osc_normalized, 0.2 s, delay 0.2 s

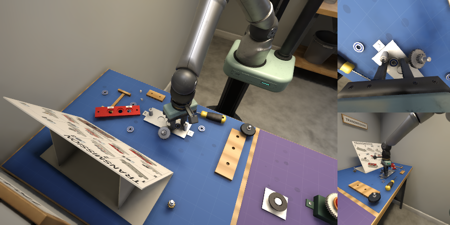R 576 -151 884, 0 0 -100, 81 -59 0, 34. Camera 977 -17 1496, -56 -25 -79, -45 89 5

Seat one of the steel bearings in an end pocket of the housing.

[0.000, 0.000, 0.048, -0.006, 0.003, 0.002, 0.29]
